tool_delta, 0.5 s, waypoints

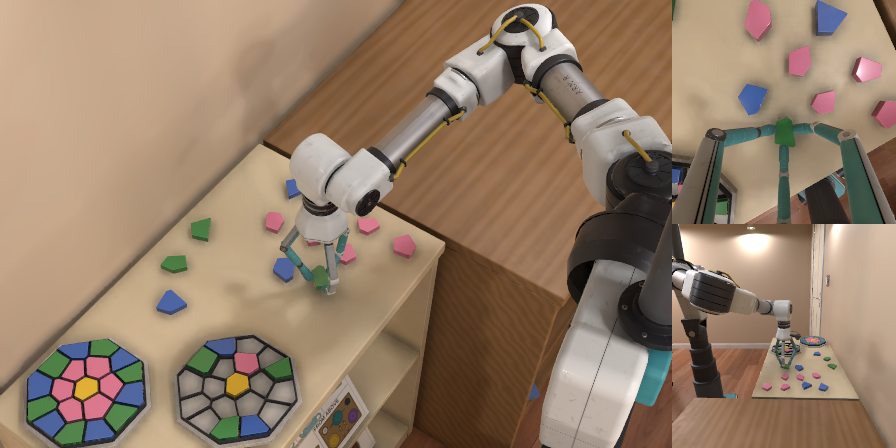R -11 1390 989, 0 100 0, 98 0 -18, 28, tips 0 -20 199, 18 11 199, -17 10 199. Base. Camera 1418, 1 78 62, 100 -1 0

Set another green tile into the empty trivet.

R393435483500500568485t500510497i486492495m512494496
